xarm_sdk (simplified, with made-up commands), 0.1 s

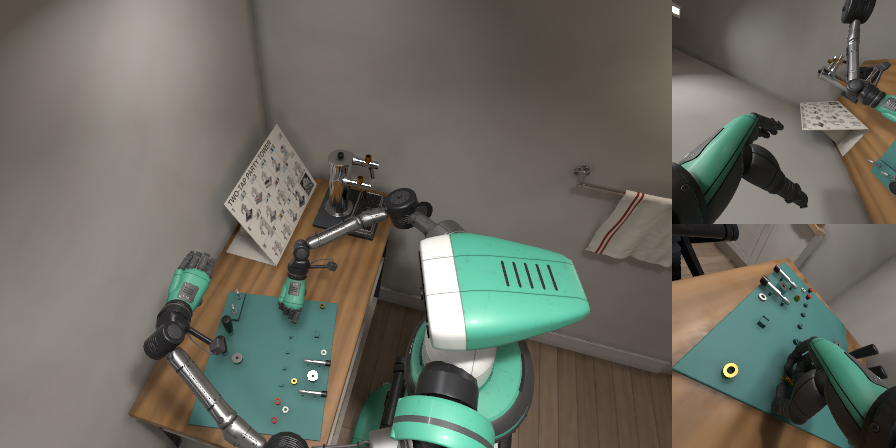R 486 -159 786, 7 0 -100, -14 99 -1, 11, tips 17 29 106, 18 66 108, 6 43 74, -10 40 66, -22 39 60. L 643 31 1162, 42 -50 -76, 14 86 -49, 96, tips 15 12 123, 21 -106 124, 4 -106 125, -13 -107 122, -28 -104 102. Base. Camera 169 501 2084, 18 -62 -76, -95 -30 2
right.set_servo_cartesian([485.6, -158.9, 786.0, -179.7, 4.1, -171.9])
right.set_gripper_position(96)
right.move_thumb(17.3, 28.7, 106.2)
right.move_index(17.7, 65.8, 107.7)
right.move_middle(5.8, 43.3, 74.2)
right.move_ring(-10.1, 40.1, 66.1)
right.move_little(-21.6, 39.1, 59.7)
left.set_servo_cartesian([642.5, 30.6, 1162.1, -147.1, 25.2, -173.7])
left.set_gripper_position(850)
left.move_thumb(15.0, 12.0, 123.1)
left.move_index(21.1, -105.7, 124.2)
left.move_middle(4.0, -106.2, 125.3)
left.move_ring(-12.5, -106.9, 121.5)
left.move_little(-28.1, -104.4, 102.2)
base.move(0.0, 0.0, 0.0)

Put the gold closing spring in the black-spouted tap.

right.set_servo_cartesian([485.0, -158.9, 783.4, -179.7, 4.1, -171.9])
right.move_thumb(17.3, 28.6, 106.2)
right.move_index(17.1, 65.9, 108.4)
right.move_middle(5.8, 43.4, 74.5)
right.move_ring(-10.2, 40.0, 66.0)
right.move_little(-20.7, 39.1, 59.0)
left.set_servo_cartesian([642.4, 30.5, 1162.2, -147.1, 25.2, -173.7])
